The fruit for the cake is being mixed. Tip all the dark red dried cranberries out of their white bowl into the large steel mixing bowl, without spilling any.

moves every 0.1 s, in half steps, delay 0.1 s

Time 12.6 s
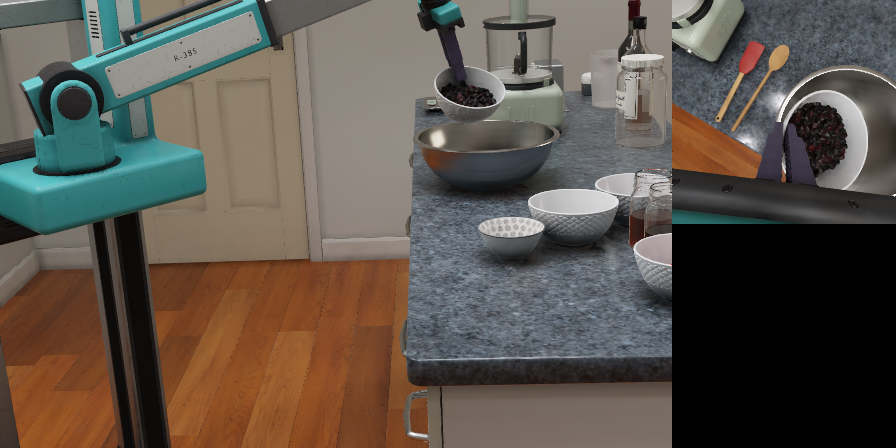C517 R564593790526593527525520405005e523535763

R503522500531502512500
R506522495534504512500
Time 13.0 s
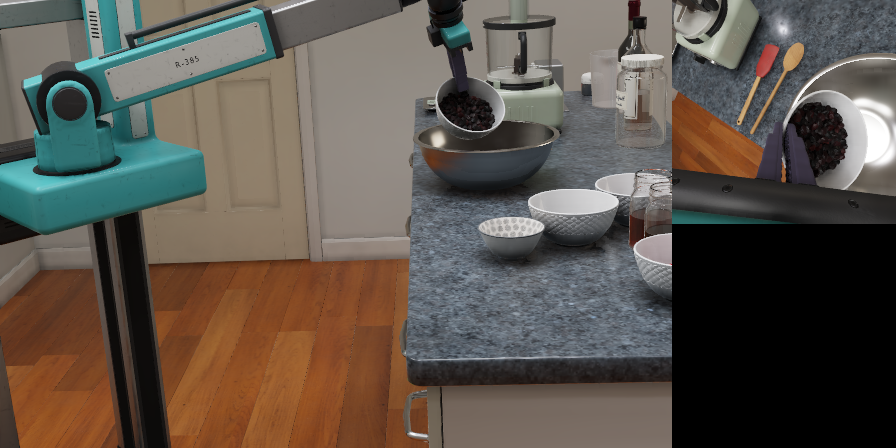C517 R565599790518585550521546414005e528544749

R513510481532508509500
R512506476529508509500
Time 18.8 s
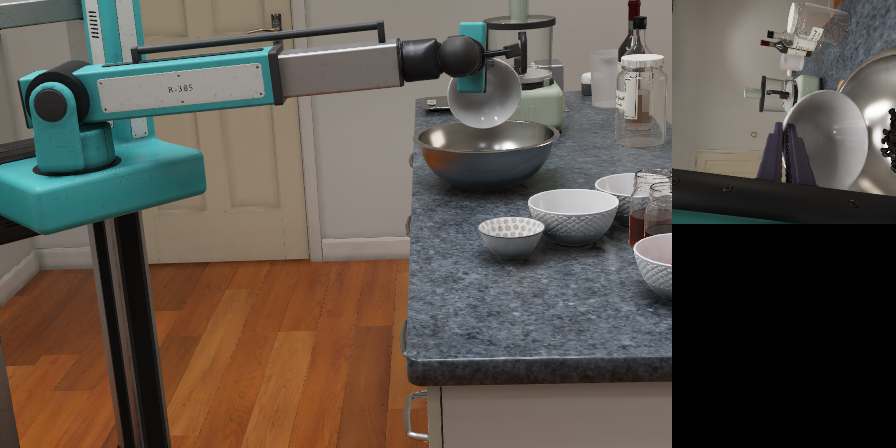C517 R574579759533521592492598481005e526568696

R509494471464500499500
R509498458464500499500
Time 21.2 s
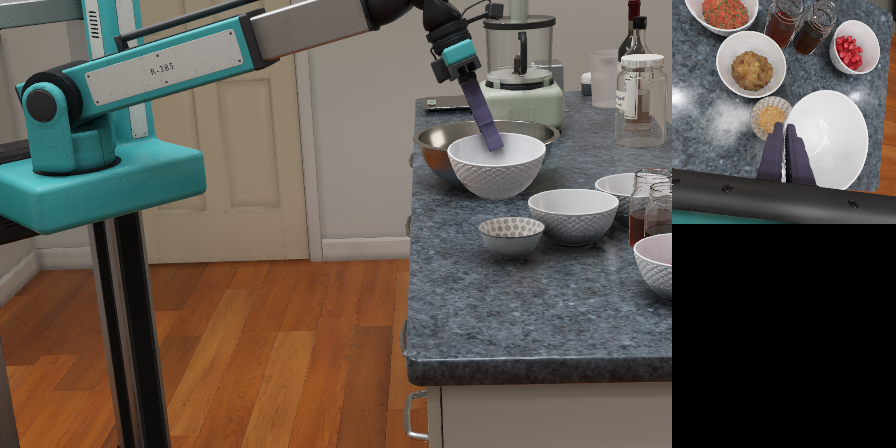C517 R557600643534591475494475403005e510542668

R451536407490500500500
R449542411
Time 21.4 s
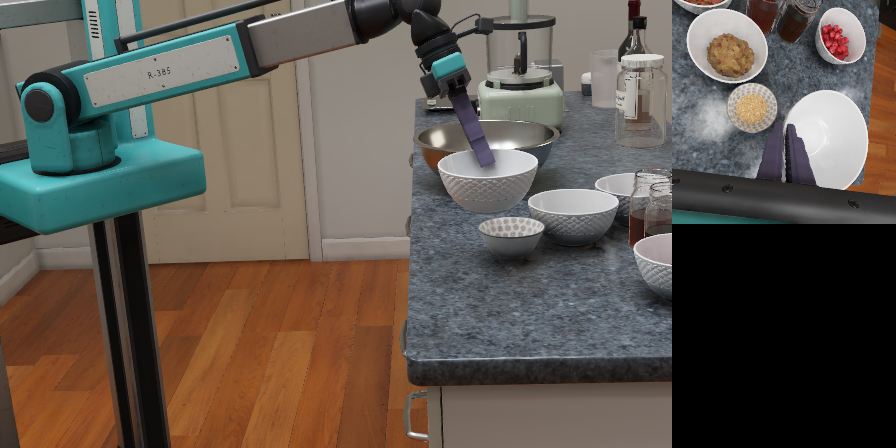C517 R554603635534590472494472404005e508544665

R451548417
R454560427
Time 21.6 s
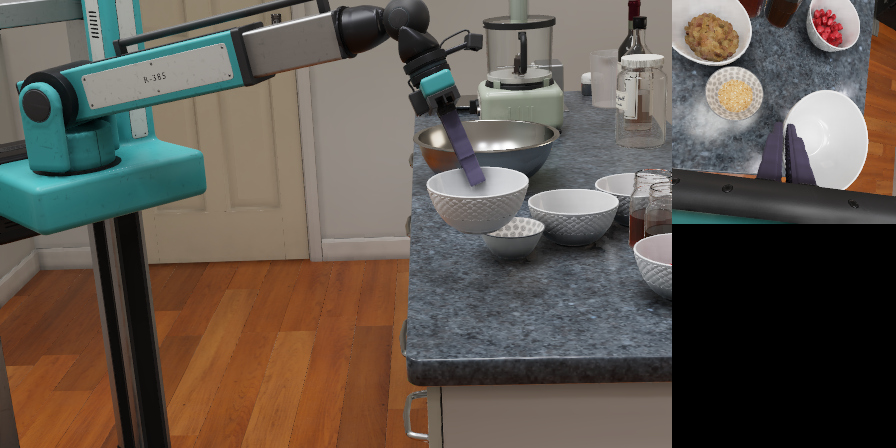C517 R548608626534590472495472404005e503548658

R459568438
R472568459
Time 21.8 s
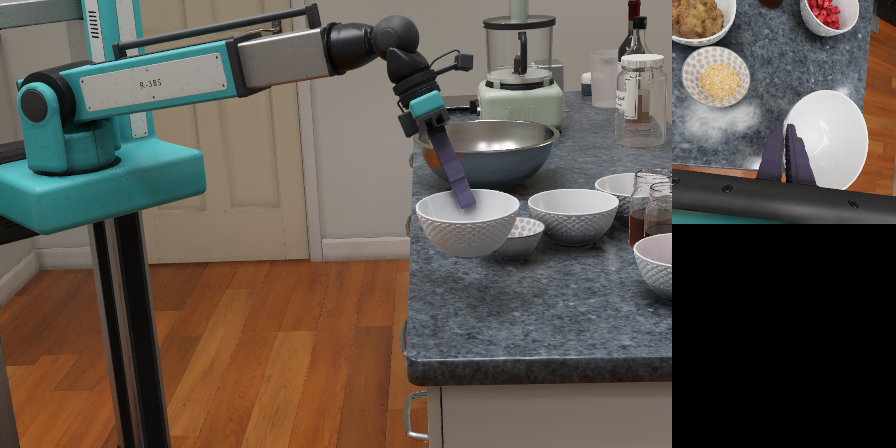C517 R543617617534590472495472404005e496557648

R485560479
R494550495
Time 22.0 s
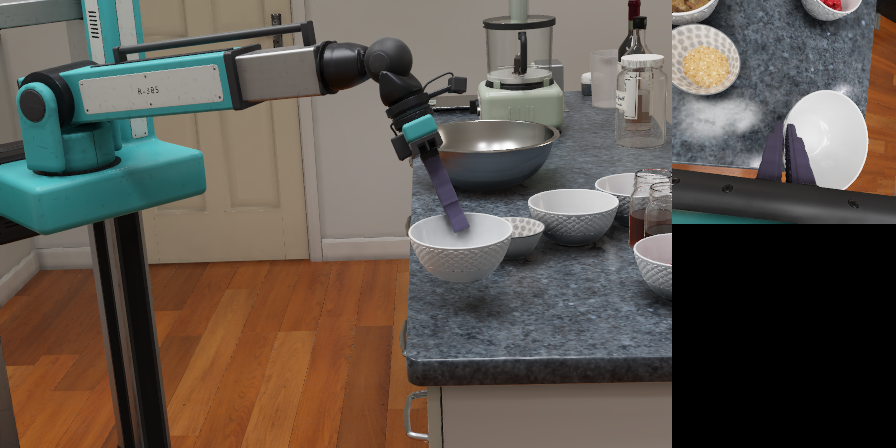C517 R541624615534590472494472404005e495563646

R497540500
R499528498
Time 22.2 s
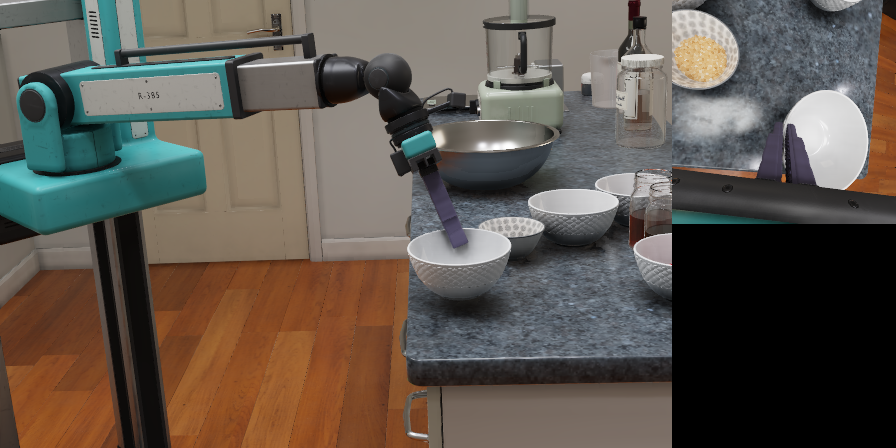C517 R541628615534590471494472404005e495567646

R500520500
R500510500
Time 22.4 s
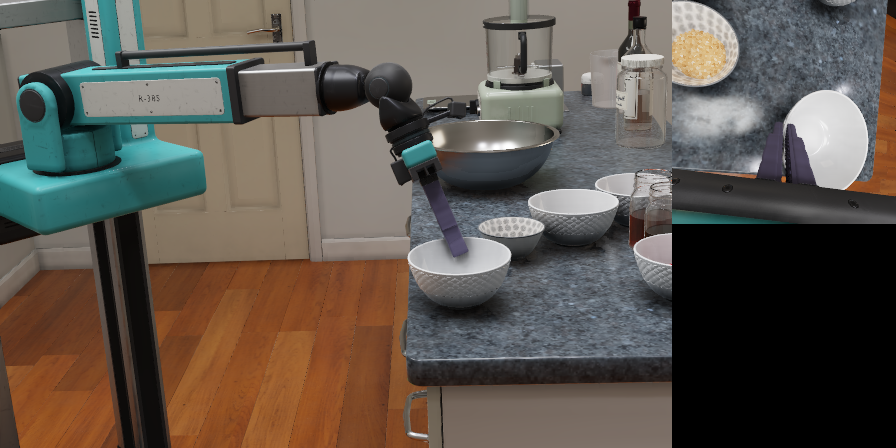C517 R540631615534590471494472404005e495568646

R500506500496500501500
hold
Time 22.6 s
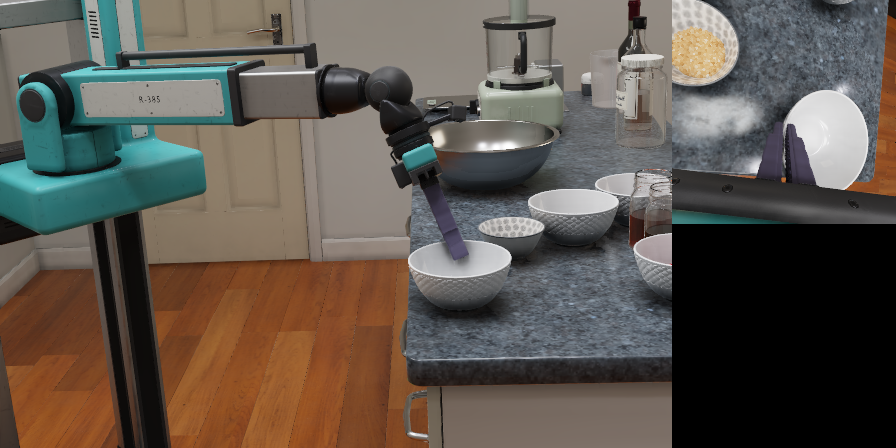C517 R541631615534589471494471405005e495570647

hold
hold
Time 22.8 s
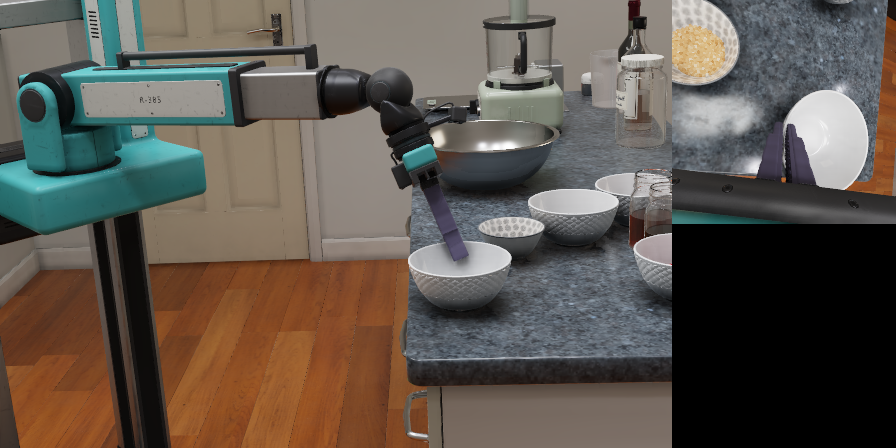C517 R541632615533589469494470405005e495570647

R500502500500500500540
R500502500500500500540
R499502498500500500540
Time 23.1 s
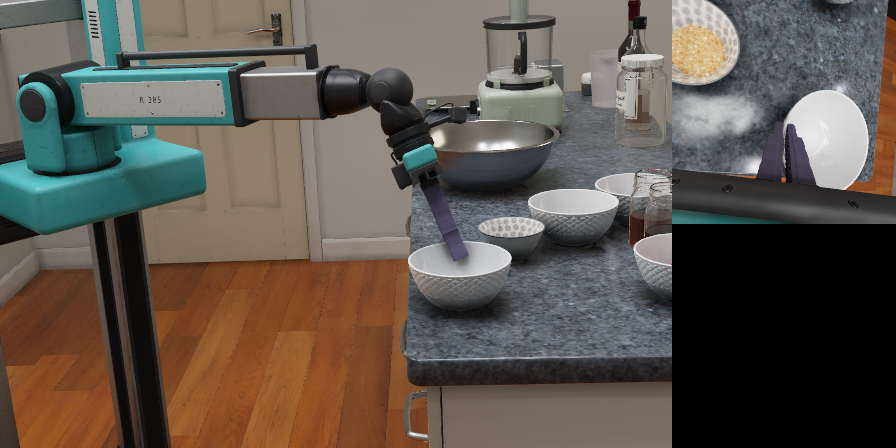C517 R541632615533589469494469405005e495570648

R499500498502500499539
R500500500
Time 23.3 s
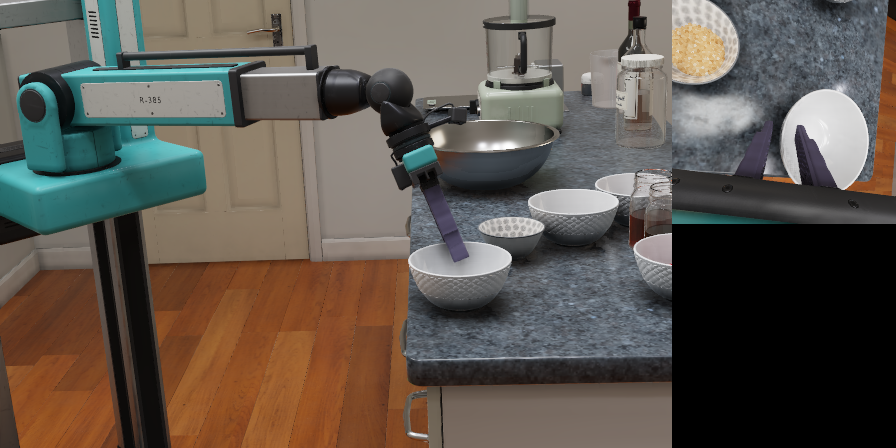C517 R540632614533589469494469405043e495571648

hold
hold
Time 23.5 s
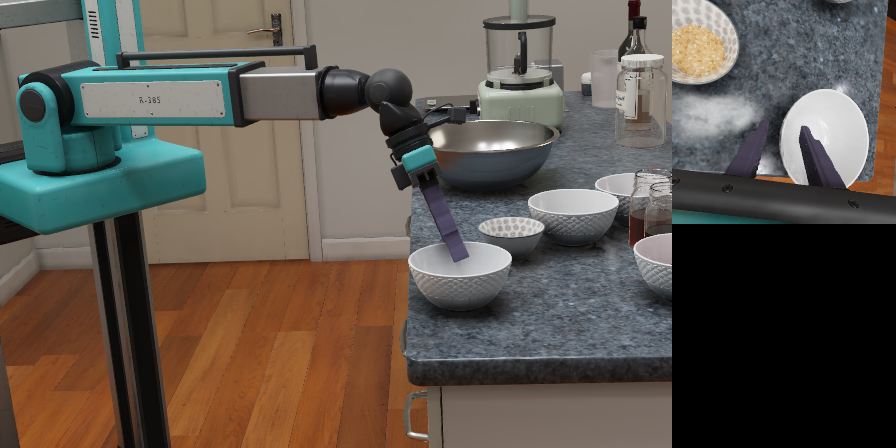C517 R540632614534589470494470405045e495570647

hold
hold
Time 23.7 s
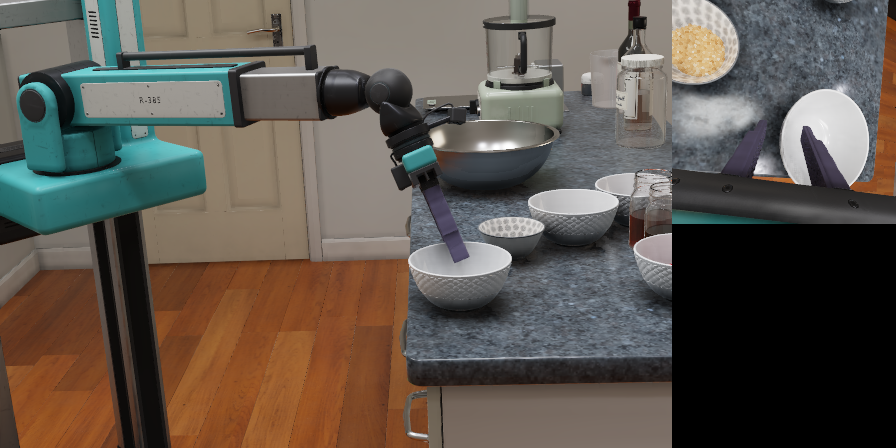C517 R540632615534589470494470405050e495571647

hold
R498494501
R494486505
R490468510
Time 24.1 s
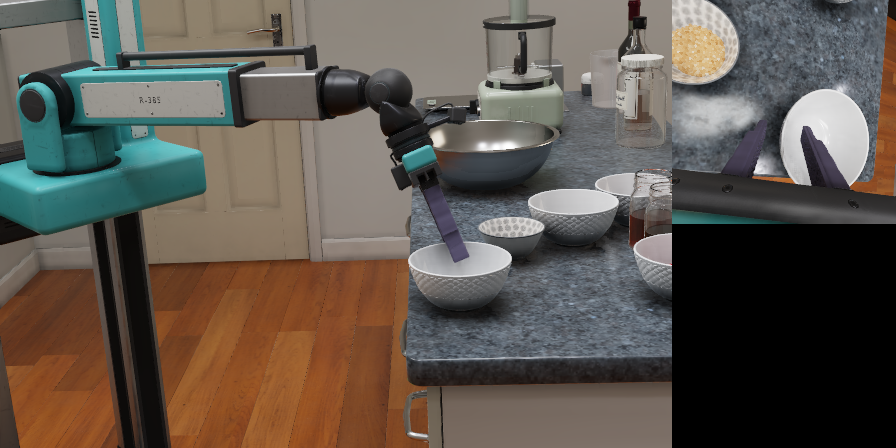C517 R540632615534589470494470405050e495570647

R487446512
R485424513
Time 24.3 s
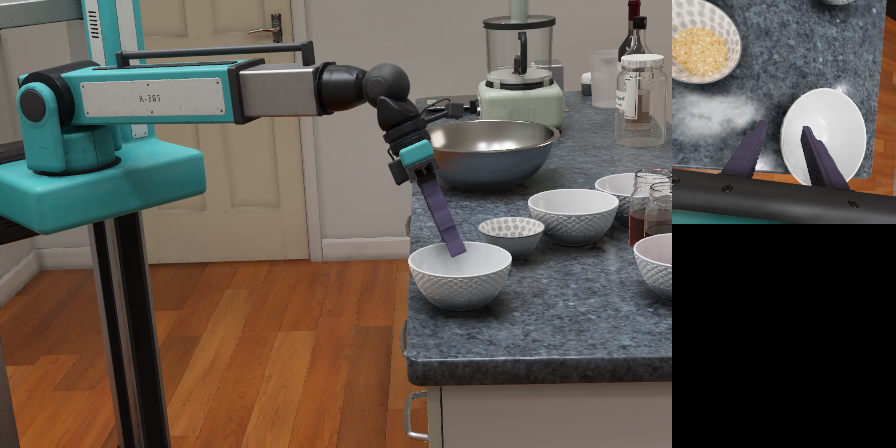C517 R539627616534589470494470405050e493565649

R483408515
R488404511
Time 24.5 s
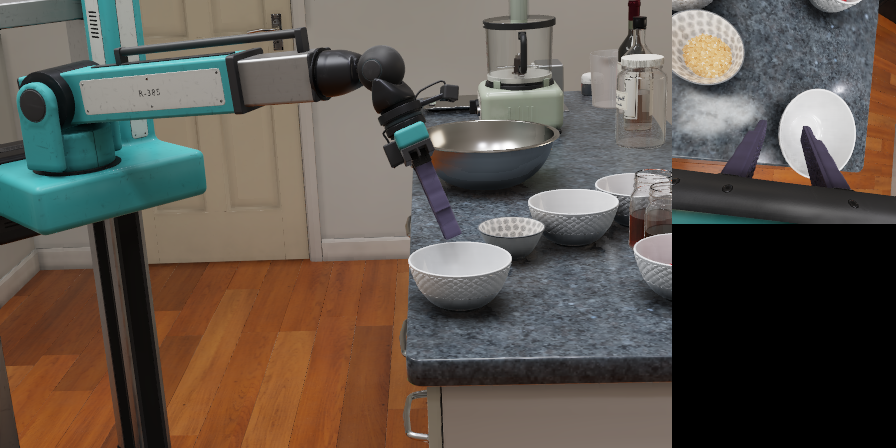C517 R538621617534589470494470405050e492561650

R492414506
R497434502
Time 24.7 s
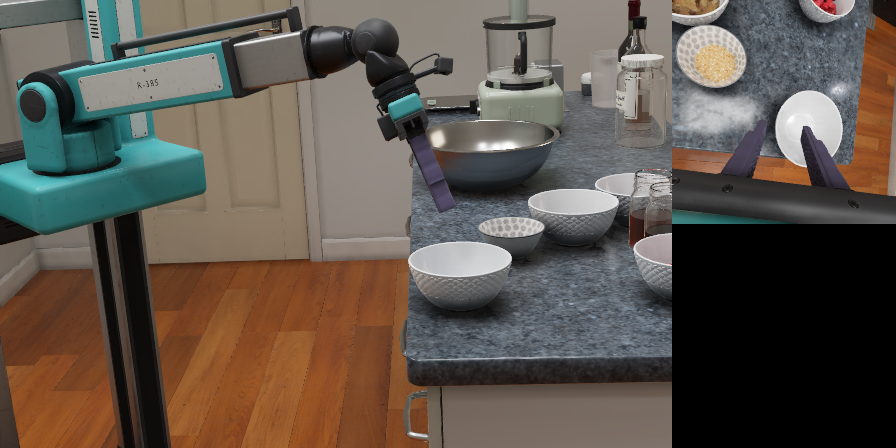C517 R536608619534589470494470405050e490549651

R500458500
R500476500
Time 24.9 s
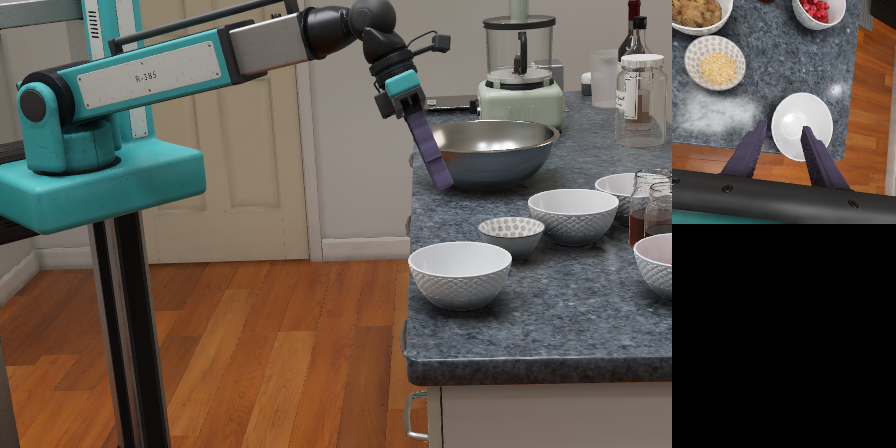C517 R536602619534589470494470405050e491545651

hold
hold
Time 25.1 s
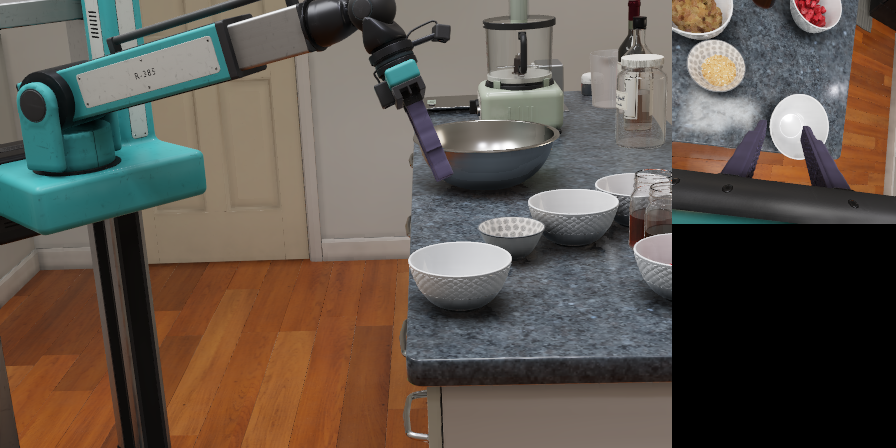C517 R536600619534589470494470405050e491543651

hold
hold
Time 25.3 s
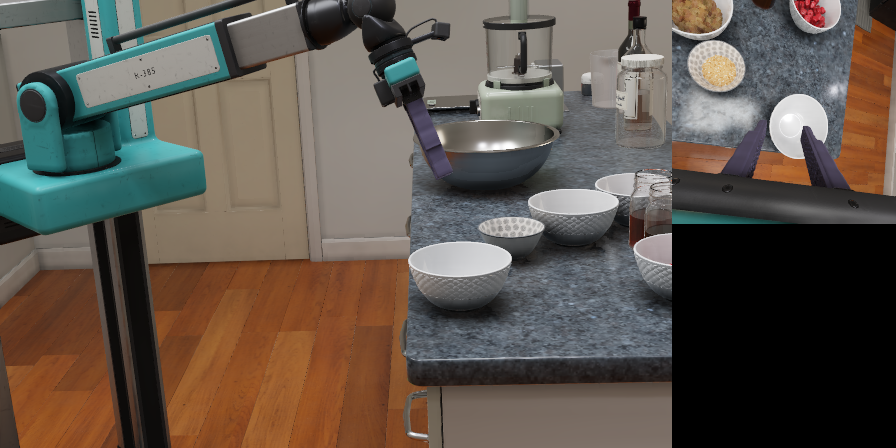C517 R536600619534589470494470405050e491544651

hold
hold
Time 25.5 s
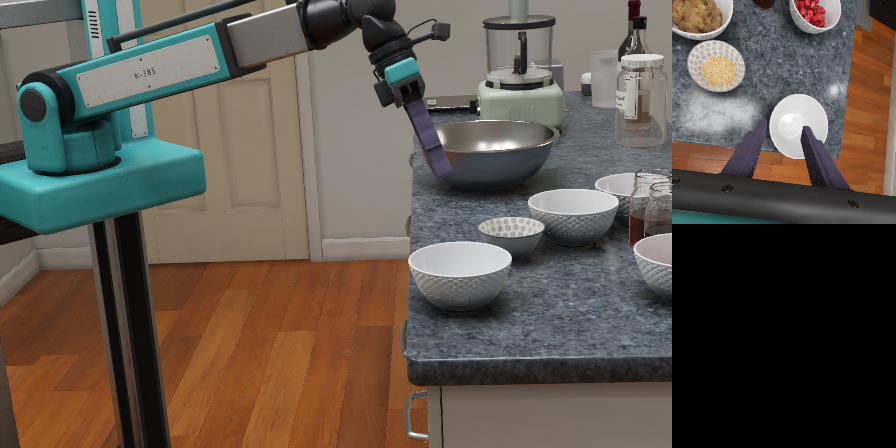C517 R536600619534589470494470405050e491544651

hold
hold
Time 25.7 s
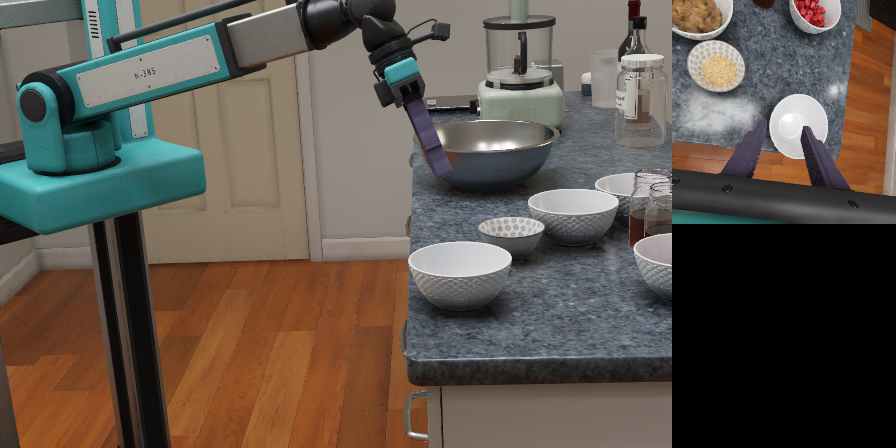C517 R536600619534589470494470405050e490544651

hold
hold
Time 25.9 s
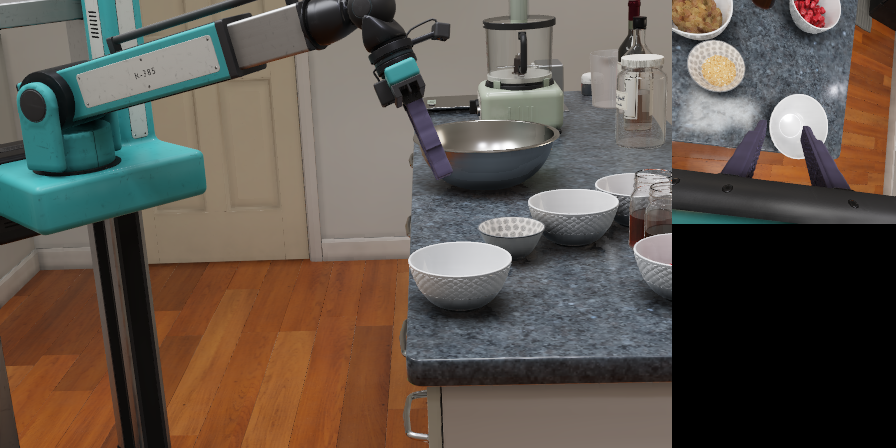C517 R536600619534589470494470405050e491544651

done
